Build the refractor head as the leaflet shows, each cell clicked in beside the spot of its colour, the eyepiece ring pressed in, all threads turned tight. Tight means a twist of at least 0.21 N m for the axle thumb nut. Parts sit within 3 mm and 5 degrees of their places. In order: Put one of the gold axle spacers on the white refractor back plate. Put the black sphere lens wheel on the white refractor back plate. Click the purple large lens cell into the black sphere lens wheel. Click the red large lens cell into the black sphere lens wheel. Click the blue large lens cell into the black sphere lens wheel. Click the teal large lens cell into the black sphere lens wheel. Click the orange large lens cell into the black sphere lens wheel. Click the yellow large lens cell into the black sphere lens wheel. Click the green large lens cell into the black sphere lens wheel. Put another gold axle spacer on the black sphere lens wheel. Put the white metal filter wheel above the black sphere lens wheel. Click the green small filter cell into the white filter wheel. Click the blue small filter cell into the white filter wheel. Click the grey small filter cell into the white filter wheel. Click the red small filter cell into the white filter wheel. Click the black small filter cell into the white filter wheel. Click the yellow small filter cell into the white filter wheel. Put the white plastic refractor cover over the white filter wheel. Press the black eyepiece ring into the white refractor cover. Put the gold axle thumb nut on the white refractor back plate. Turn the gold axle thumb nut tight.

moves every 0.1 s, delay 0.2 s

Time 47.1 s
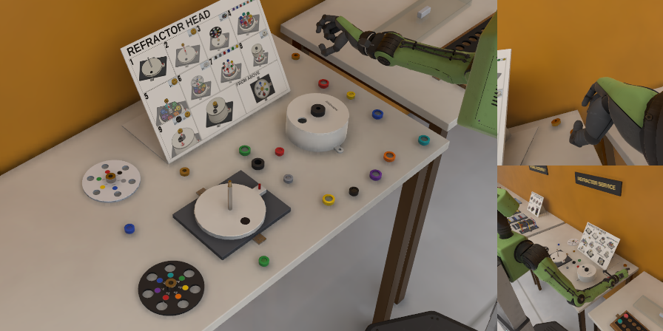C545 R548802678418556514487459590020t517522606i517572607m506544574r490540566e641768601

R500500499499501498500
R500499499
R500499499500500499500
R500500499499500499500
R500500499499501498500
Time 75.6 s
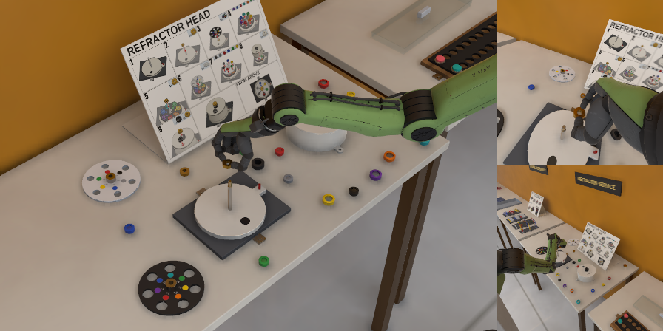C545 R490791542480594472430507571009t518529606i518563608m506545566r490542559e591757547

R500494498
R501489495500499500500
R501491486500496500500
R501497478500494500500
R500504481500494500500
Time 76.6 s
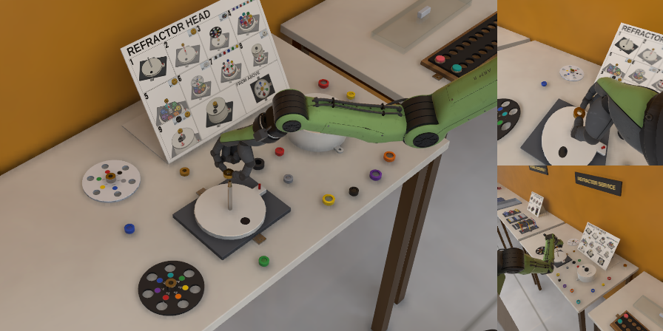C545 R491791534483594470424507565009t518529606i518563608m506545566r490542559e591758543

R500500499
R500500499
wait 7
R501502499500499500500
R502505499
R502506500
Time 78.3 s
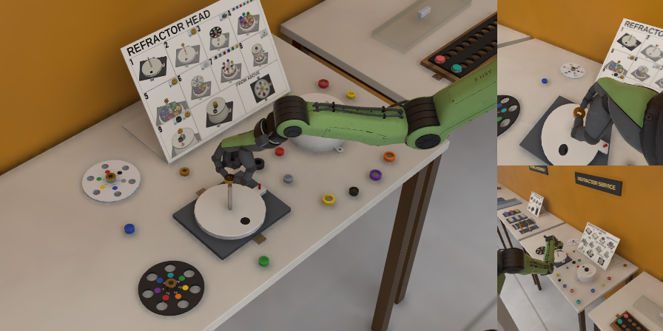C545 R491795534483594470424507564009t518529606i518563608m506545566r490542559e592759543

R501505500
R500505500500499500500
R500505500
R500505500
R500505500
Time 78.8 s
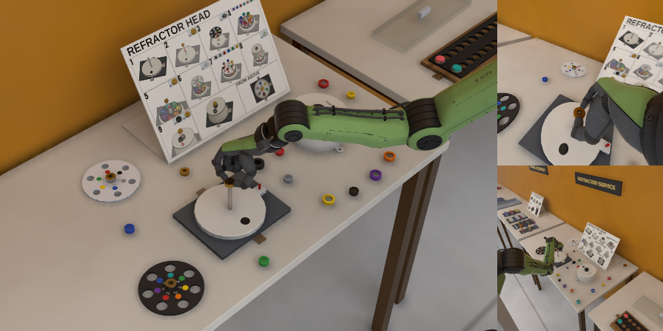C545 R492798534482594470423506563009t518529606i518563608m506545566r490542559e593760543

R500504500
hold
hold
hold
R500505500500499500500
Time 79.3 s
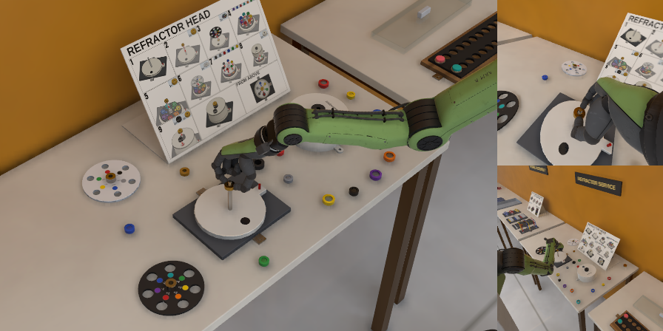C545 R491800534482594470423506563009t518529606i518563608m506545566r490542559e593760543

R500511500
R500517500500499500500
R500521500500499500500
R500523500500498500500
R500522500
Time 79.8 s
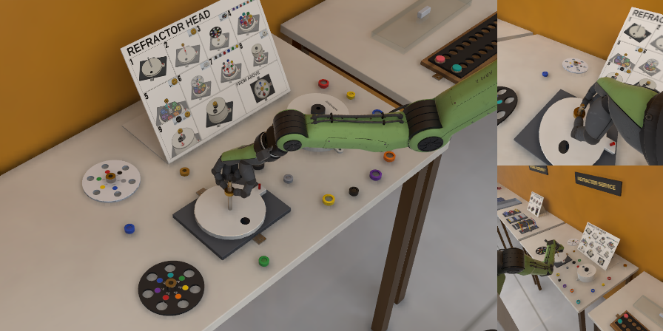C545 R491805534483594469422506562009t518529606i518563608m506545566r490542559e593760542

R500519501500499500500
R500515501500499500500
R500511501
R500507500
hold
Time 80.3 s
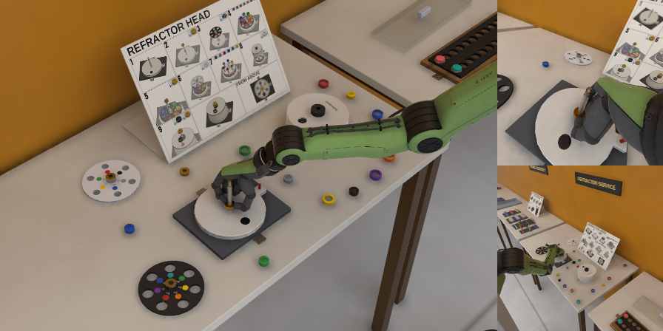C545 R491816534484594469420506560009t518529606i518563608m506545566r490542559e593760541

R500500500
hold
hold
Rt499500500i500498499
Rt500501500i500499500
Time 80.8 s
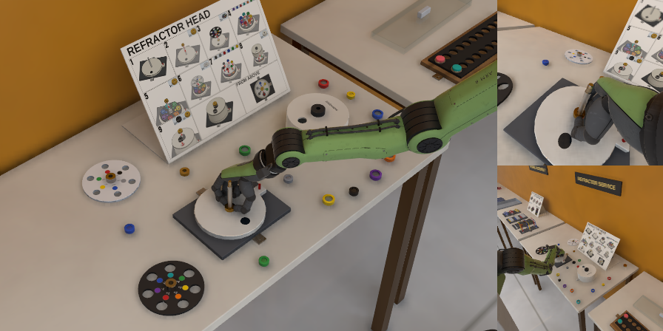C545 R491817534484594469420506560009t518529606i518563608m506545566r490542559e592760541

Rt500498500i500502500
Rt500497500i500503500
Rt500495501i500504500
Rt499495500i499506500m500500502r500500502
Rm500499505r500499504
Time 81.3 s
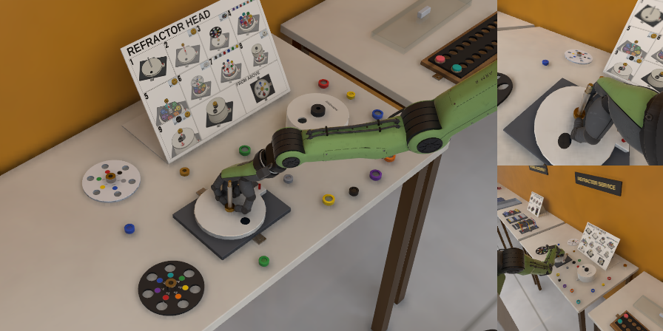C545 R491817534484594469420506560012t517527607i518565608m506545566r490542559e593760541

Rm500499505r500499505
Rm500499505r500499504
Rm500500503
R500495500m500500502r500500502
R500487500r500500501
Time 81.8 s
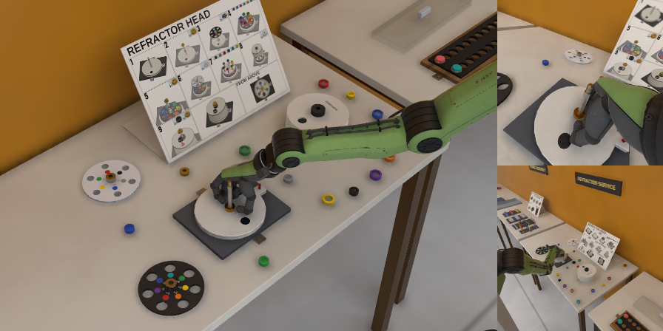C545 R491817534484594469420506560019t516523607i517571608m506543573r490540565e593760541

R500477500500501500500
R501468500500502500500
R501461499500502500500
R500458499500502500500
R499461499500502500500
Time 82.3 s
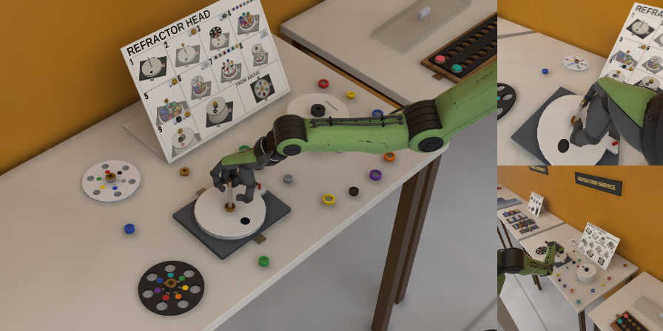C545 R492806534483594470422506562020t516522607i517571608m506543574r490540566e593760542

R500472499500502500500
R500484499
R500493499
hold
hold
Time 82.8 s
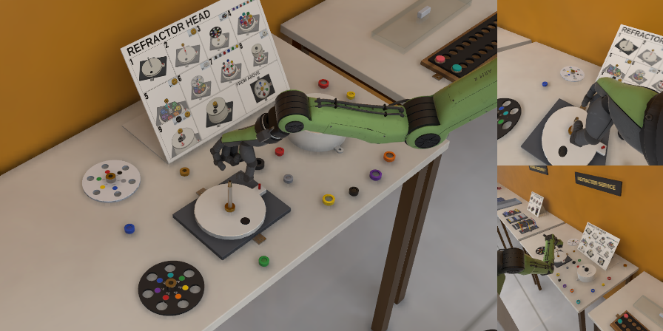C545 R491790534482594470423505564020t516522607i517571608m506543574r490540566e592759543

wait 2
Rt500500501i500501502m500500501
Rt501495508i500508510m499501512
Rt502483516i501521516m499510532
Rt499473515i505529513m499539546
Rt500472508i506521506m501559537
Rt499482501i503512500m501551517
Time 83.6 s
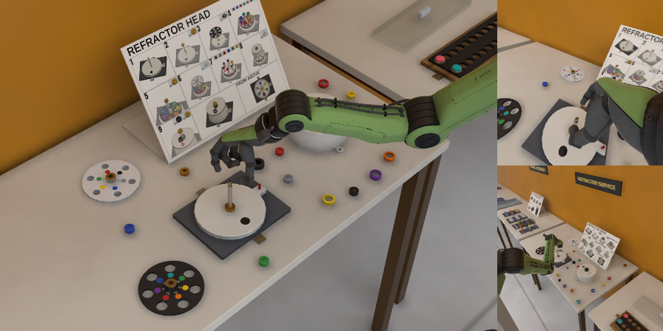C545 R492790534482594470423505564041t518511620i517588623m505548598r490540566e592759543

Rt498492499i503504499m501525502
Rm501509499
hold
R500499500501499499500t500508501i501491501m500492500
R499498500503497498500t500516501i500488501m500488500
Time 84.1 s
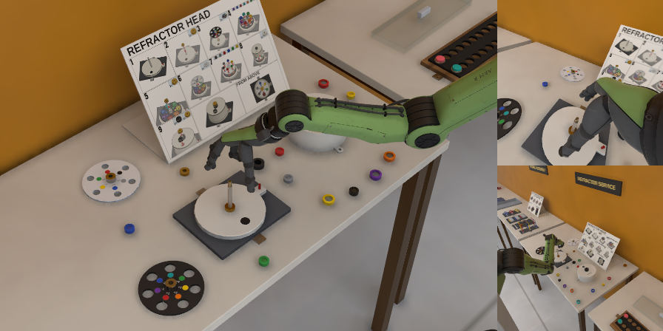C545 R492790534482594470423505564096t515488623i523605625m506605625r490540566e592759543

R499497499504494497500i500488500m500488500
R499496498506491497500t500512500i500491499m500488500
R498495497507489497500t500513500i500490500m500488500
R498496496508488497500t500514500i500488500m500488500
R498497496508487497500t500512500i500488500m500488500
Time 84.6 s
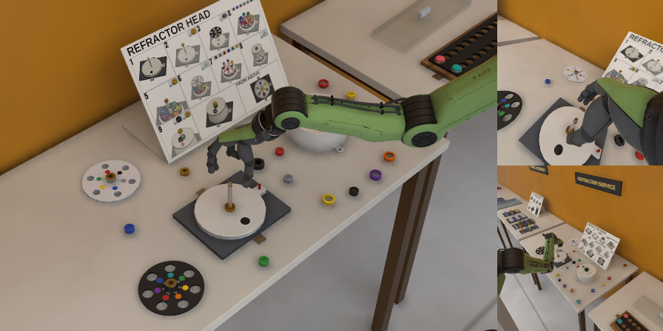C545 R491789534489596476417504556067t515506624i524588625m506589625r490540566e590757542

R497498495508487497500t500504500i500493500m500493500
R497498495508487498500t500503500i500499500m500498500r500500499
R497499495508487498500t500501500i500497500m500497500r500500501
R497498495508487499500t500500499i500498500m500498500r500500501
R498499495507488499500t500505499i500495499m500496499r500500499
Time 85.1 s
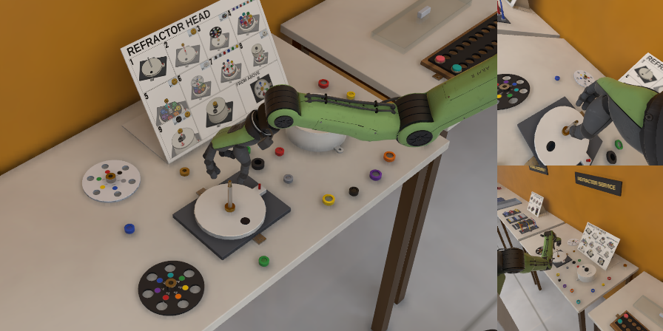C545 R490788532498599490406502534042t515519624i524576625m506576625r490540566e587754540

R498500495506490500500t500501500i500499500m500499500r500500499
R497500494504493500500t500505500i500498500m500498500r500500499
R497500495502496500500t500500501i500500501m500499500r500500501
Rt500505499i500497499m500497499r500500499
Rt500498500i500500499m500500501r500500501
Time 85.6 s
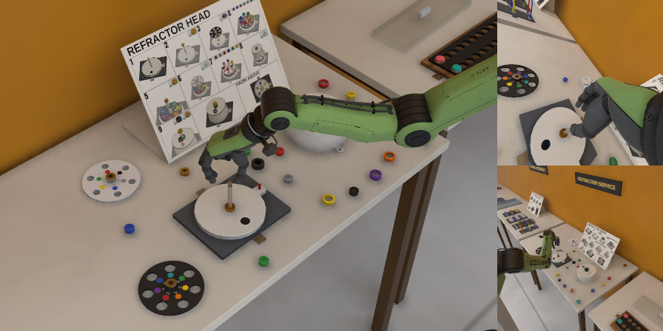C545 R489788530500600500401500517035t515523624i524572625m506573625r490540565e585753538

R500500500500500500500i500501500m500501500
Rr500500501
B504500505
B516500519
R499501498 B532501537
R496503496 B544502551
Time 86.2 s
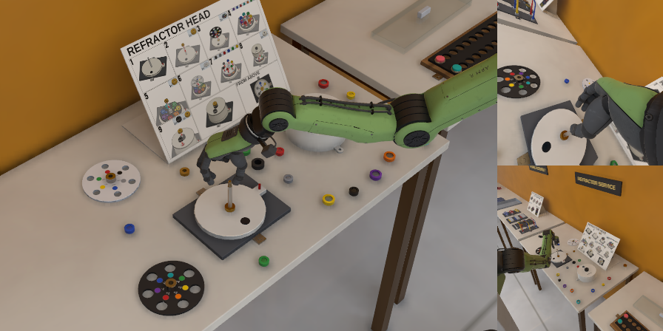C545 R487787527500600500401500515036t515521624i524573625m506573625r490540566e584752537

B548502555
B543502550
B532501538
B516501518
hold
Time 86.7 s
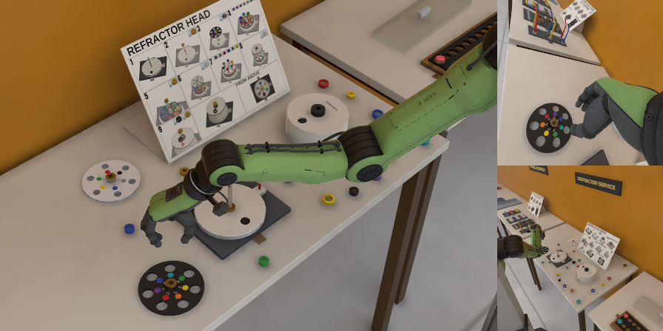C545 R462789484501600500400501496036t515521624i524573625m506573625r490540566e558752513

R503497504
hold
hold
hold
hold
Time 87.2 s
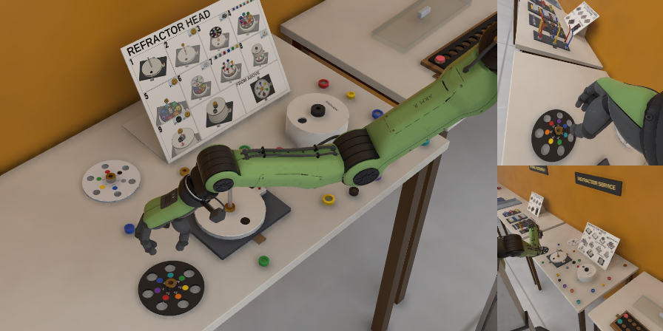C545 R461787482500600500400500495036t515521624i524573625m506573625r490540566e553752509

hold
R501508502
R500518502
R500529502
R501533503
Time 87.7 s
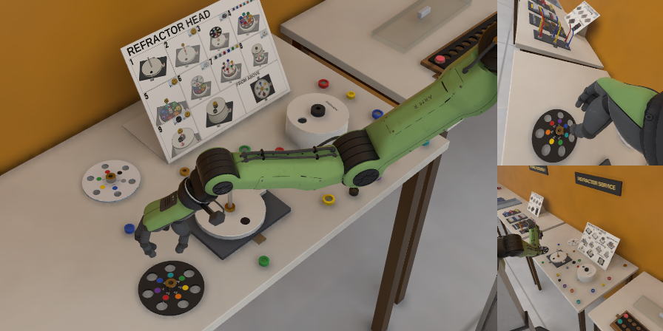C545 R461790482500600500400500495036t515521624i524573625m506573625r490540566e553753509

R502531503
R501524502
R500516501
R500509500500500500500
R500503500
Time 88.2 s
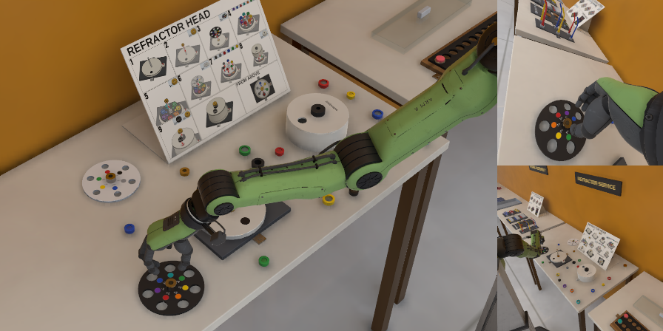C545 R461804483500600500400500495036t515521624i524573625m506573625r490540566e555755509

hold
R500500500
hold
R500500500
hold
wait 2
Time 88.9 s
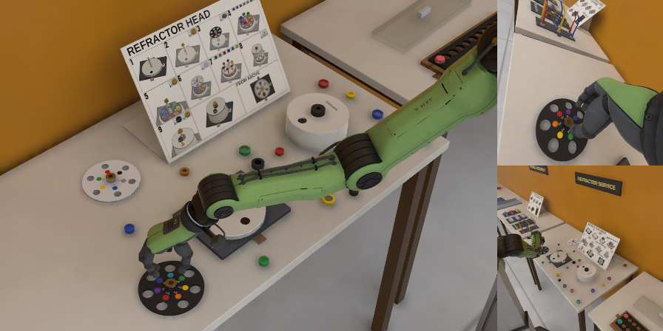C545 R461807483500600500400500495036t515521624i524573625m506573625r490540566e555755509

hold
hold
R500500501
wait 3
R500509499500499501500
R500518499
R500521499500499500500
R499518499500499500500
R500514499500499500500
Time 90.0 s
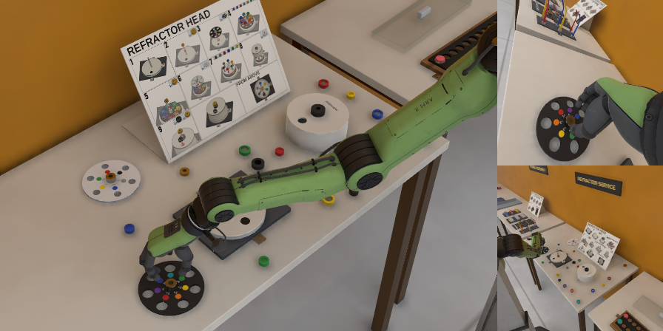C545 R461811483500600500400500494036t515521624i524573625m506573625r490540566e555755509

R501509500
hold
R500501500
hold
hold
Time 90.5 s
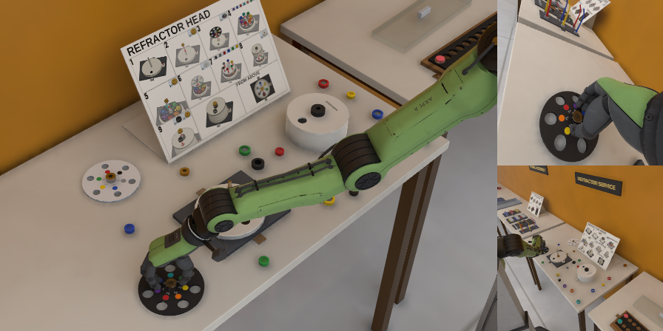C545 R461817483500600500400500492036t515521624i524573625m506573625r490540566e554754508

Rt500504500i500496500m500497500
Rt500505500i500495500m500496500
Ri500495500m500496500
Rt500504500i500495500m500496500
Rt500503500i500495500m500496500
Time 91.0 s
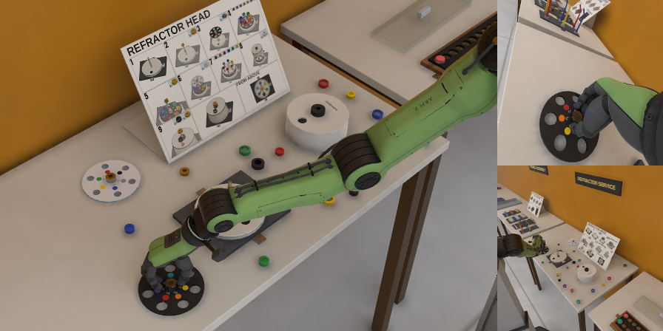C545 R461817483500600500400500492029t515525624i524569625m506570625r490540566e554753508

Rt500499500i500495500m500496500
Rt500498500i500495500m500496500
Ri500495500m500496500
Ri500494500m500496500
Ri500500499m500496500
Rm500496500
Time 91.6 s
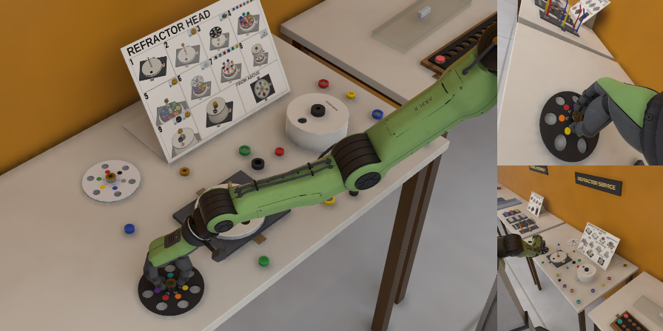C545 R461817483500600500400500492022t515525624i524561626m506563625r490540566e554753508

Rm500496500
Rm500495500
Rt500504499m500499499
Rt500509498i499497499m500498498r500500498
Rr500500497
R500498500m500497499r500500497
R500490500t501508498i500497499m499496498r500500497
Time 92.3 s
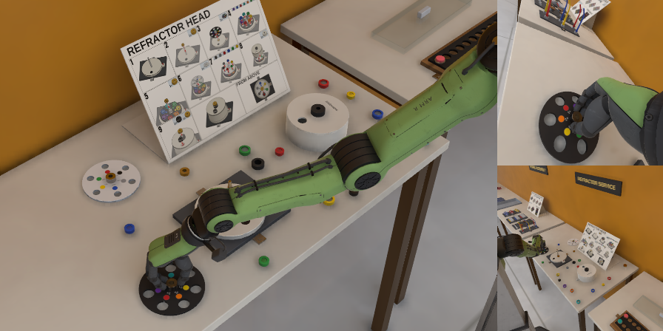C545 R461817483500600500400500492018t515526624i524561625m506558625r490540566e554753508

R500480500t501510498i499496499m499495498r500500497
R500469499500501500500t501511498i499495499m500494498r500500497
R501460499500502500500i499494499r500500497
R501455498t501512497i499493498m500494497r500501497
R501455494t501514496i499492497m499493496r500501497
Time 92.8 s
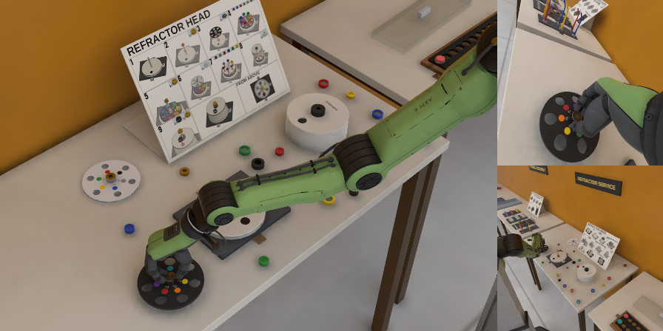C545 R461810483500600500400500493017t515528624i523561625m506558625r490540561e555755509

R503459483500497500500t501515496
R506466472500493500500r500501498
R508479462500490499500
R509489456500487499500
R510496455500487500500
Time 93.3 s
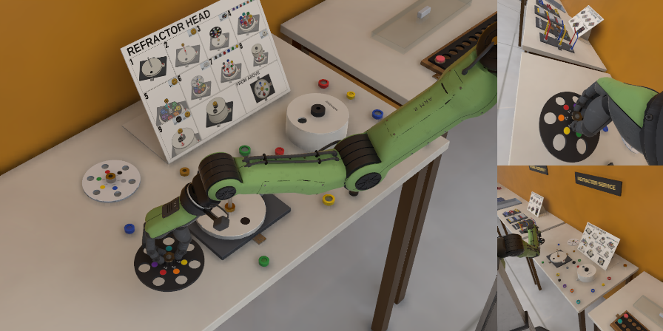C545 R463788477499600500401499490016t515528624i524560625m506557624r490542557e554754507

R509499458500488500500
R507499469500491500500
R505499480500494500500t500515496m500495498r500501500
R503499490
R501499496
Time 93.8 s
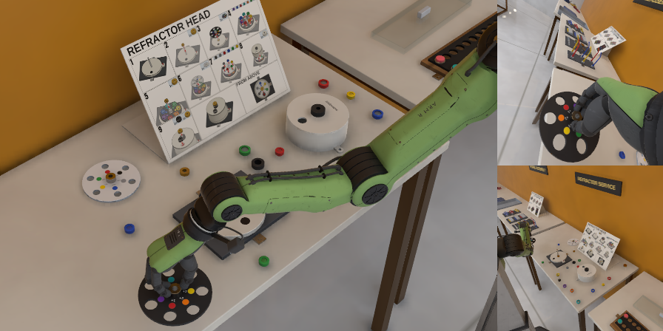C545 R467785455500600500405500468016t515528624i524560625m506557624r490542556e555751495

hold
hold
hold
hold
hold
hold
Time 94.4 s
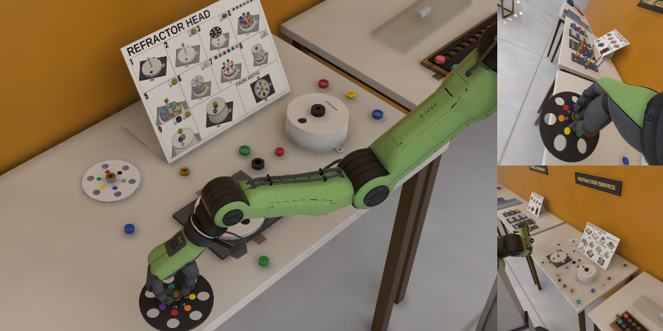C545 R468785453500600500406500466016t515528624i524560625m506557625r490543556e555750493

hold
B499500496
B494500485
B488500469
R502497503 B483501457
R503497503 B479501447
B476501442
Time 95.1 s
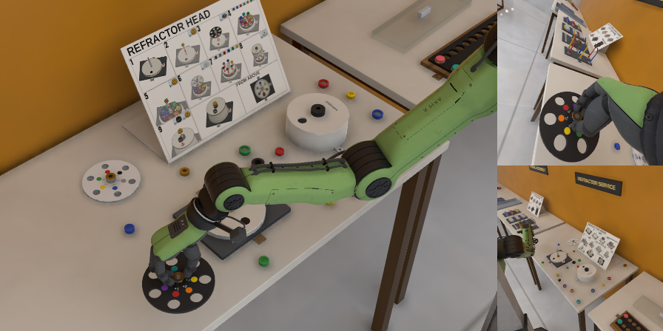C545 R468786467500600500404500473015t515528624i524560625m506557625r490543556e558750500

R501499499 B475501439
B475501439
B478501444
Ri498491497m500495498 B482500453
B487500465
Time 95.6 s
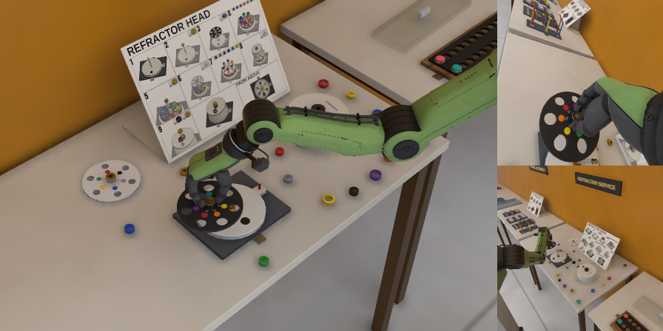C545 R483785516500600500400500497015t515528624i524560625m506557625r490543556e576750525

B492500478
R498500498
R499500498
hold
hold
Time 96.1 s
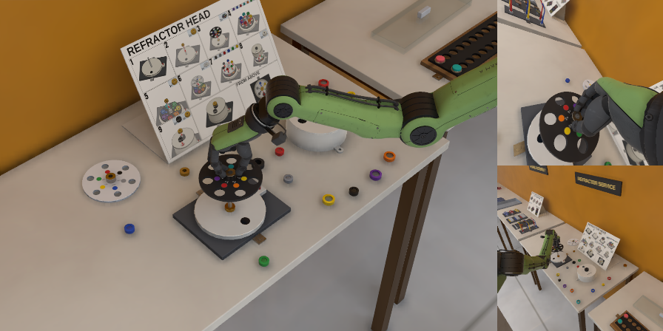C545 R491785532500600500400500506016t515528624i523560625m506557625r490543556e587750535

hold
hold
hold
hold
hold
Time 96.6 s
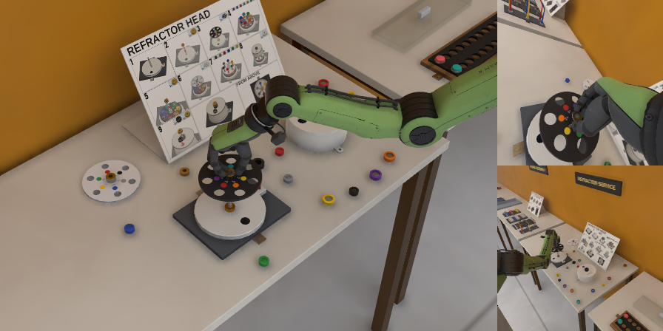C545 R491785533500600500400500506016t515528624i523560625m506557625r490543556e587750536

hold
R501492500
R501488501
R500495502
R500507502
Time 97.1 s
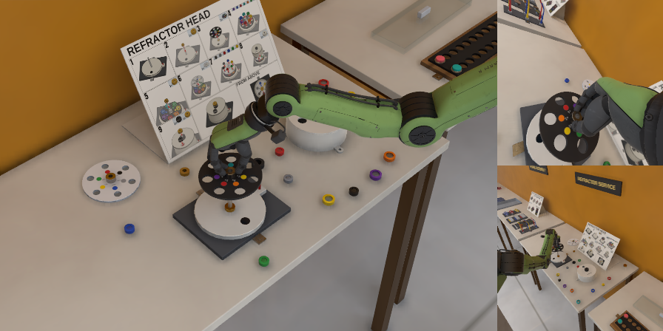C545 R491783533500600500400500507016t515528624i523560625m506557625r490543556e587750536

R501509501
R501505500
R500502500
hold
hold
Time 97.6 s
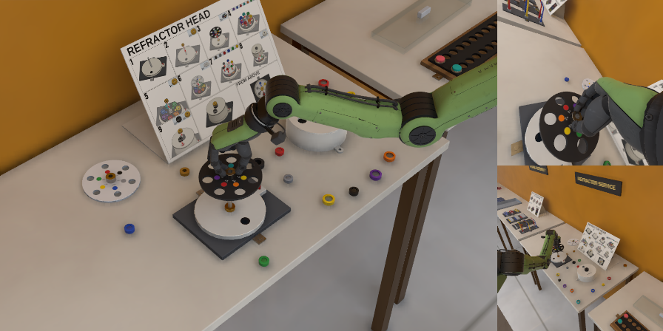C545 R491786534500600500400500507016t515528624i523560625m506557625r490543556e587751536

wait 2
R500500500500501500500
R500502500499501500500
R499503500
R499504500500501501500
R499504500499501501500
R500504500
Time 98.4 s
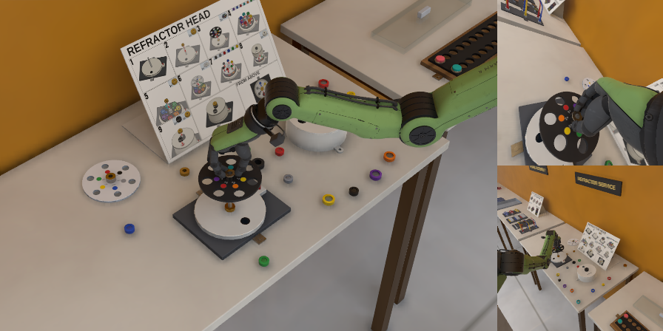C545 R491787534500600500400500508016t515528624i523560625m506557625r490543556e587751536

R501504500
R501504500
R500504500500501500500
R500504500499501501500
R500504500
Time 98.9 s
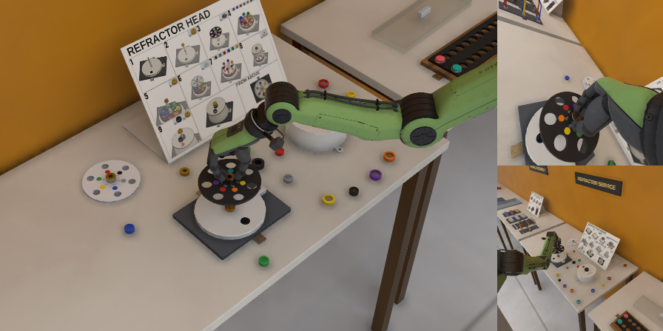C545 R491790534499600499400500509016t515528624i523560625m506557625r490543556e588751536

R501504500
R500504500
R500504500t502515496i499490497m500496499
R500503500
hold
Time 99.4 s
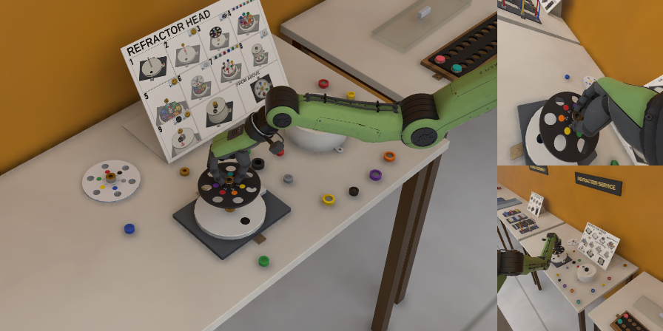C545 R490792534499600498400499510016t515528624i523560625m506557625r490543556e588752536

hold
hold
hold
R500504500
R500509500
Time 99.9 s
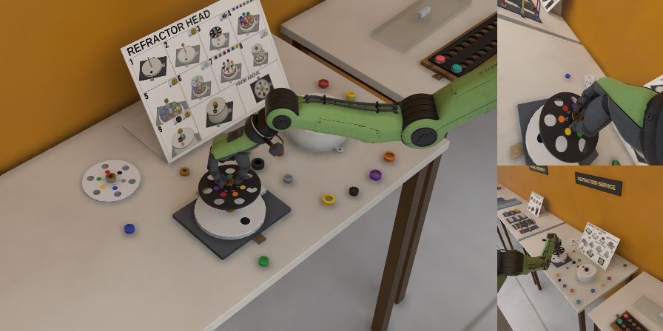C545 R490794534499600498400499510016t514528624i524560625m506558626r490543556e588752536

R500515500
R500518499
R500519500
R500518500
R500516500
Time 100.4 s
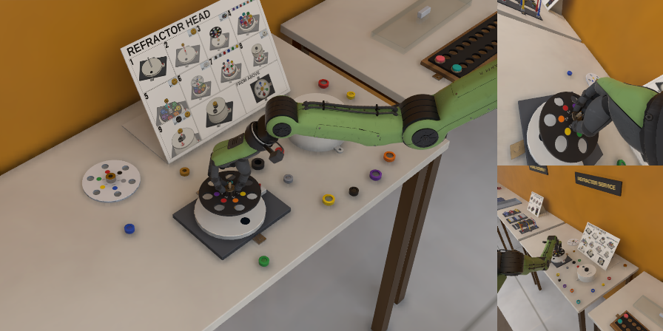C545 R491798534499600498400499510016t514528624i524560625m506558626r490543556e589752536

R500513499
R500509499
R500505500
R499502500
Rt503515496i498490496m500495498
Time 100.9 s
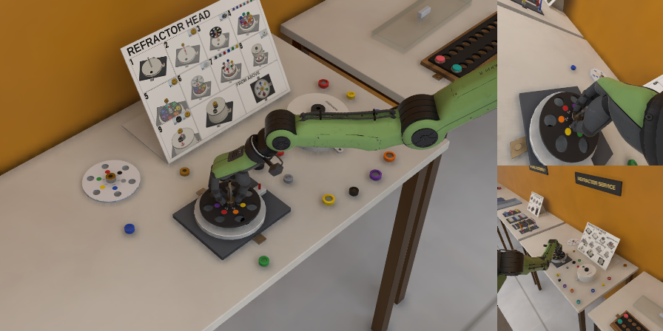C545 R491808534499600498400499509016t514528624i524560625m506558626r490543556e588752536

hold
hold
R500500500t502508498i499495498m500498499
Rt499500500i500501500m500501500
Rt500499500i500502500m500502500
